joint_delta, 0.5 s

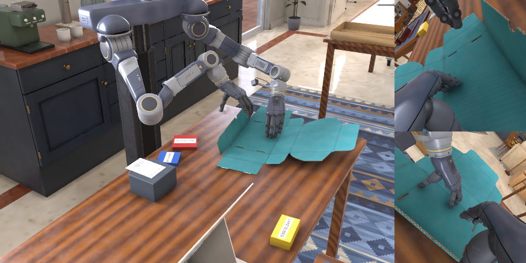R joints 6 56 -71 100 30 -88 48, 429 87 877, -2 -1 -100, 87 50 -2, 96, tips 15 -12 123, 21 101 126, 4 106 125, -12 106 122, -28 103 103. L joints 62 55 -84 80 83 -62 -48, 508 220 774, 1 -4 -100, -53 85 -3, 96, tips 16 14 122, 21 -106 124, 4 -110 124, -12 -107 122, -28 -104 102. Torso joints 515. Base. Camera 1415 -1046 1596, -64 60 -48, 69 72 -3

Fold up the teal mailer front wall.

R483431431440416589535499t500499500i500505498m500500500r500500500l500501499 L574525544498554457459497t499496502i500500500m500510503l500501501 B500500500
